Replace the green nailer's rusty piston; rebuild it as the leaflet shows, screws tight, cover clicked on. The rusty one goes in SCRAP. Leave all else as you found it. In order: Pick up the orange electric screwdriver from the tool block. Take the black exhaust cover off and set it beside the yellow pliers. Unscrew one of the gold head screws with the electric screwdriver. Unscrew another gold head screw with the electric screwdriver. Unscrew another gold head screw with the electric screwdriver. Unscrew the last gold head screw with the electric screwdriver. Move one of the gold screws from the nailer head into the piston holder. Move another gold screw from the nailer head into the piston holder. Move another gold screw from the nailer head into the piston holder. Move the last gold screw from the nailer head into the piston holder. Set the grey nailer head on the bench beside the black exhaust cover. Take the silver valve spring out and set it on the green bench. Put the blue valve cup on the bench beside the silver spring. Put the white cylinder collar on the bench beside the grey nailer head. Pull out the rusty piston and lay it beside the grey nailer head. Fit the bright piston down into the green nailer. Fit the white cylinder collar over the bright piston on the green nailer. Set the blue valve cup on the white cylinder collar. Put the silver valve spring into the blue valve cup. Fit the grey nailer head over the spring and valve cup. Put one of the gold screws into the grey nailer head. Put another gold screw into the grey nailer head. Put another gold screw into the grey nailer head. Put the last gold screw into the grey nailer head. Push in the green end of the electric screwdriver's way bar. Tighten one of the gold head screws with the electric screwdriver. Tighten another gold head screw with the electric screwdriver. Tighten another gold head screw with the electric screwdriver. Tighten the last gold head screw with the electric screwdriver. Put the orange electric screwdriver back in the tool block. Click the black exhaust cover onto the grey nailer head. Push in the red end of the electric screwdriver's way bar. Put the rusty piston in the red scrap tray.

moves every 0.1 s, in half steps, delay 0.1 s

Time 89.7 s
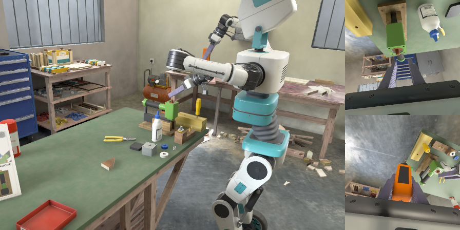C520 R553570687460591513468500405042e642523719 L506613636431559542449500414035e509550549

L501530506
L500524498
L500522498
L500514500
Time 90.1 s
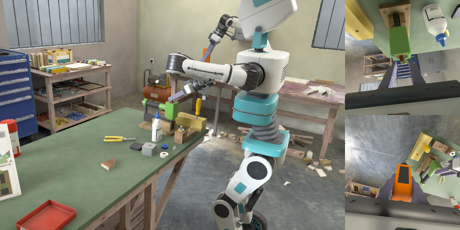C520 R553570687460591513468500405042e642523719 L506620638430558542448500415035e509554554

hold
hold
L501500498500500500464
hold
hold
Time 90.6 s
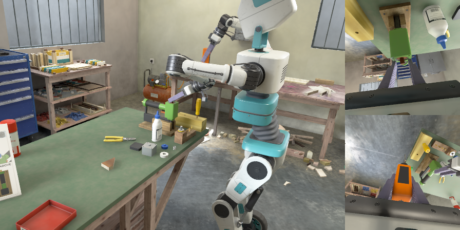C520 R553570687460591513468500405042e642523719 L506621638430557543448500415035e509556555

hold
L500498500
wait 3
L500490500
L500480500
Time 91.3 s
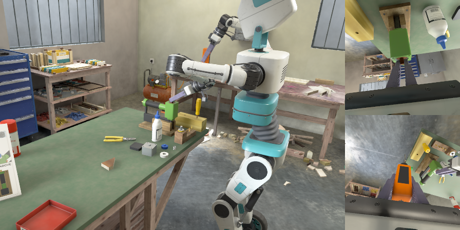C520 R553570687460591513468500405042e642523719 L506621638430558543448500415012e509556555

L500470500
L500456500
L500430500
L500408500
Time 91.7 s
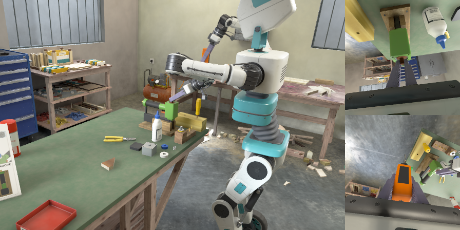C520 R553570688460591513468500405042e642523719 L506620638432560542448500415012e509554553

L503410497e513444486
L499420494
L482434471496498493500
L465454443495496487500
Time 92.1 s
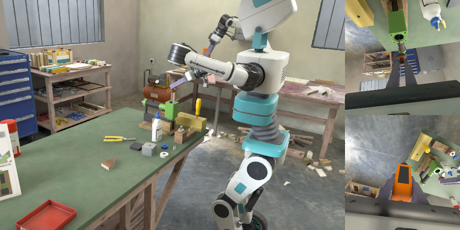C520 R553570687460591513468500405042e642524719 L505599638430557543448500415012e511542549

L451482422493494481500
L444508411490492478500
L444530411490490476500
L450546416490490476500
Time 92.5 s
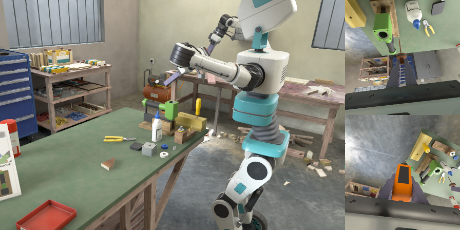C520 R553570687460591513468500405042e642524719 L496594622437569536452502413012e514542527

L453560419488492476500
L454568423487492474500e517530446
L456570425489490474500e517524454
L458570424490490476500e515526463
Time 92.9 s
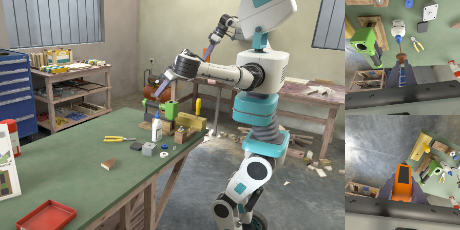C520 R553570687460591513468500405042e642524719 L485607604450582527458504409012e518549511

L458568424488492476500e511524472
L456568425490492476500e508520483
L456568425490490476500
L458566424490490476500
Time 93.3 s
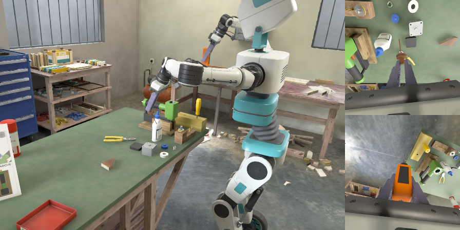C520 R553570687460591513468500405042e642524719 L475622587466592517465504407012e521554504

L460566426487492474500
L458566426487492474500
L458566426490492476500
L459566428490492478500
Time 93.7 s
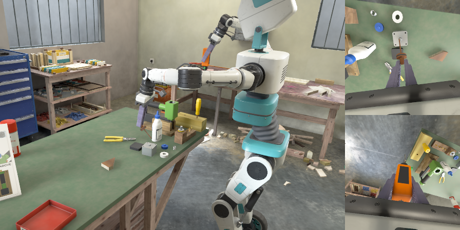C520 R553570687460591513468500405042e642524719 L466637570485599507472503404012e520558505

L467568442491494482500
L477570458493496487500
L488560478e486516524
L494546493498498500500e495512514
